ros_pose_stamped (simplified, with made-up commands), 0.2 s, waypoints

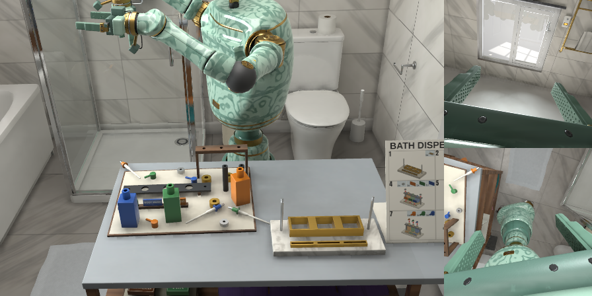R 443 -118 419, -1 0 -100, 0 -100 0, 110. L 627 135 587, 82 -57 7, 57 82 6, 110. Base. Camera 945 1614 1032, -38 -76 -53, -88 47 -3
right_pose: {position: {x: 0.4434, y: -0.1181, z: 0.4187}, orientation: {x: -1.000, y: 0.000, z: 0.003, w: 0.000}}
right_gripper: {position: 0.1100}
left_pose: {position: {x: 0.6267, y: 0.1349, z: 0.5867}, orientation: {x: 0.224, y: 0.646, z: -0.200, w: 0.702}}
left_gripper: {position: 0.1100}
base: {forward: 0.0000, left: 0.0000, turn_left: 0.000}

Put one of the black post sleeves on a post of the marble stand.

right_pose: {position: {x: 0.4431, y: -0.1183, z: 0.4185}, orientation: {x: -1.000, y: 0.000, z: 0.003, w: 0.000}}
left_pose: {position: {x: 0.6056, y: 0.1477, z: 0.6156}, orientation: {x: 0.292, y: 0.526, z: -0.142, w: 0.786}}
base: {forward: 0.0001, left: -0.0001, turn_left: 0.000}
